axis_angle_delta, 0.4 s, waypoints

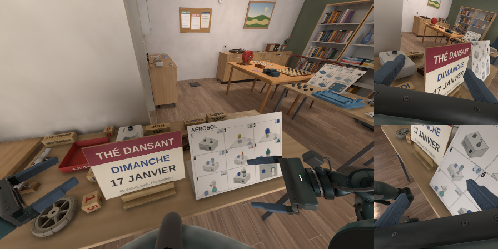R 285 -223 193, 36 79 -50, 93 -30 20, 110. L 328 295 257, 79 -60 -7, -60 -80 4, 110. Base. Camera 116 -8 547, 79 -8 -61, -10 -99 0

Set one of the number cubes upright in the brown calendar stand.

right position: 0.0 0.0 0.0
left position: 0.0 0.0 0.0; rotation: 0.54 -0.79 0.29 0.1
base: 1.7 5.2 -2.5
